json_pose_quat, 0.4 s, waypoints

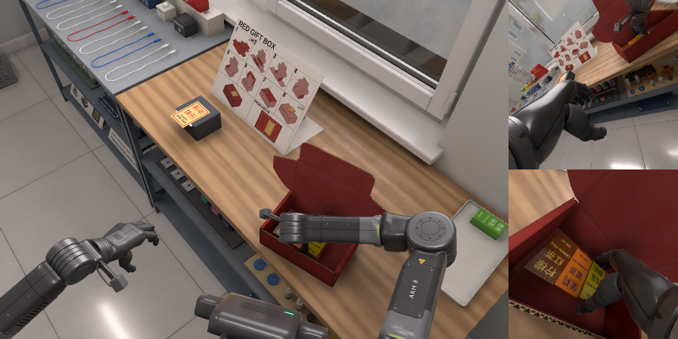R 496 -212 32, -11 -13 -98, 77 -63 0, 93, tips 15 -7 125, 21 101 126, 4 101 125, -13 102 121, -27 101 104. L 418 236 170, 14 -11 -98, -78 60 -18, 65, tips 15 -7 124, 21 -86 126, 4 -86 125, -13 -87 122, -28 -90 109. Base. Camera -97 -5 1115, 62 -4 -78, -7 -100 -1
{"right": {"position": [0.496, -0.212, 0.032], "rotation": [0.037, 0.901, 0.426, -0.080], "gripper": 0.093, "thumb": [0.015, -0.007, 0.125], "index": [0.021, 0.101, 0.126], "middle": [0.004, 0.101, 0.125], "ring": [-0.013, 0.102, 0.121], "little": [-0.027, 0.101, 0.104]}, "left": {"position": [0.418, 0.236, 0.170], "rotation": [0.039, -0.439, 0.894, -0.079], "gripper": 0.065, "thumb": [0.015, -0.007, 0.124], "index": [0.021, -0.086, 0.126], "middle": [0.004, -0.086, 0.125], "ring": [-0.013, -0.087, 0.122], "little": [-0.028, -0.090, 0.109]}, "base": [0.000, 0.000, 0.000]}

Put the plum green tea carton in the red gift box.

{"right": {"position": [0.492, -0.215, 0.103], "rotation": [0.043, 0.900, 0.426, -0.089], "gripper": 0.094, "thumb": [0.015, -0.008, 0.125], "middle": [0.004, 0.102, 0.125], "little": [-0.027, 0.099, 0.105]}}
